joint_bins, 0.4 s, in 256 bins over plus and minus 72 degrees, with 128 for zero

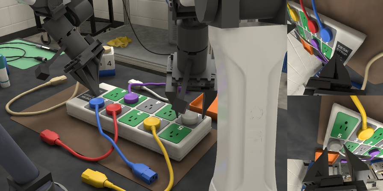R joints 40 13 104 46 93 10, 333 -70 59, 26 16 -95, -50 87 1, 49. L joints 5 -6 134 32 59 15, 309 180 50, 26 -54 -80, 0 83 -56, 0. Camera -189 -368 419, 69 55 -47, 61 -79 -4

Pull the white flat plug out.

128 128 128 127 128 128 165 128 128 128 128 128 128 0
